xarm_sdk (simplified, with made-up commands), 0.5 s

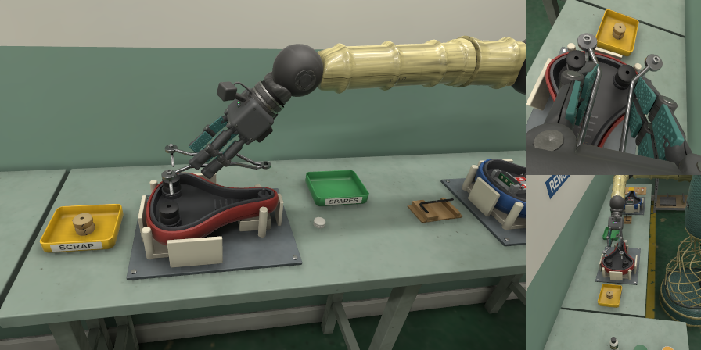R 665 299 158, 10 70 -71, 99 -14 -1, 49. Camera 87 383 511, 78 -27 -56, -30 -95 5
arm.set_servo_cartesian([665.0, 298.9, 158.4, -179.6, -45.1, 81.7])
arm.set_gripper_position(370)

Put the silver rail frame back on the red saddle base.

arm.set_servo_cartesian([649.5, 304.3, 158.1, -183.3, -45.5, 84.4])
arm.set_gripper_position(296)
